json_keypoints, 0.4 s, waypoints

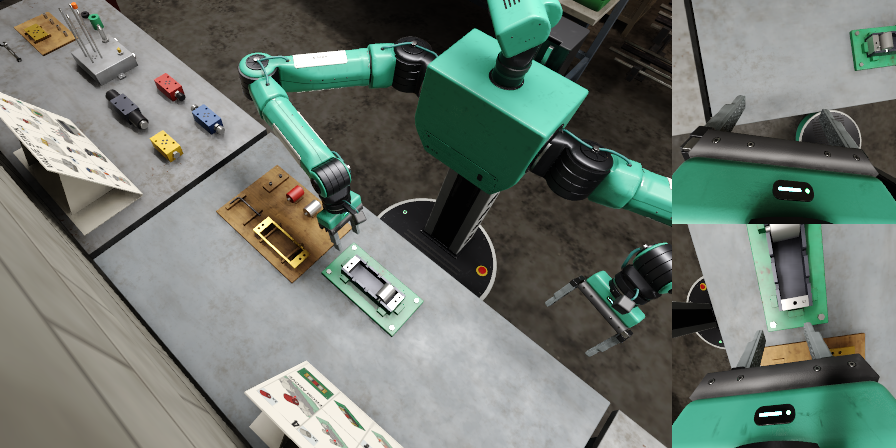R 491 -78 91, 0 30 -95, 100 0 0, 58. L 359 439 195, 49 -15 -86, -31 -95 0, 110. Base. Camera 917 256 1084, -38 -33 -86, -69 72 2
{"right": {"points": [490.2, -113.8, 205.6, 451.7, -77.7, 91.0, 529.3, -77.4, 91.3]}, "left": {"points": [300.3, 457.7, 298.6, 338.6, 377.4, 195.1, 378.7, 501.0, 195.7]}, "base": [0.0, 0.0, 0.000]}

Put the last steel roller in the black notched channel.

{"right": {"points": [460.1, -279.2, 197.3, 422.2, -242.3, 82.9, 499.7, -242.1, 83.5]}, "left": {"points": [300.3, 457.0, 299.0, 338.6, 376.8, 195.5, 378.7, 500.4, 196.1]}, "base": [-0.1, 0.0, 0.000]}
